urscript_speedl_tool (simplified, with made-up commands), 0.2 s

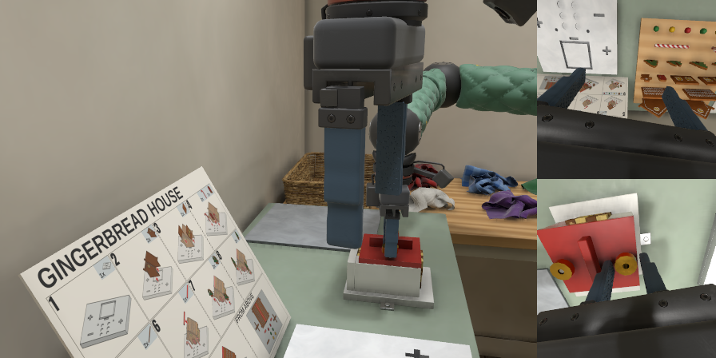R 214 350 846, 0 100 0, -16 0 -99, 37. L 70 105 340, 0 100 0, -43 0 -90, 110. Base. Camera 453, 0 25 97, 100 2 0

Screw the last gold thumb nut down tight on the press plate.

right: speedl(in_tool([0.003, -0.001, -0.001, 0.00, 0.01, 0.02]), a=5)
right: rq_move(208)
left: speedl(in_tool([0.003, -0.001, -0.002, 0.00, 0.00, 0.00]), a=5)
left: rq_move(0)
set_base([0.000, 0.000, 0.00])
